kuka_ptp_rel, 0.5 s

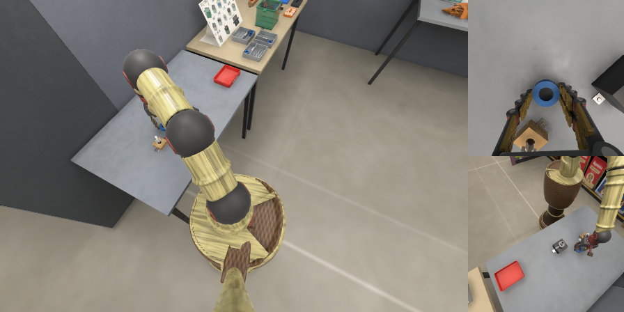R joints 41 42 30 67 0 40 -162, 552 -446 26, 0 -1 -100, -85 -53 0, 58. Torso joints 264. Camera -7 123 936, 10 -45 -89, -97 -23 0

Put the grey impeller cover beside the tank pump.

PTP_REL {A1 0.01, A2 -0.01, A3 -0.03, A4 0.00, A5 0.00, A6 0.05, A7 -0.01}
GRIP(72.1)
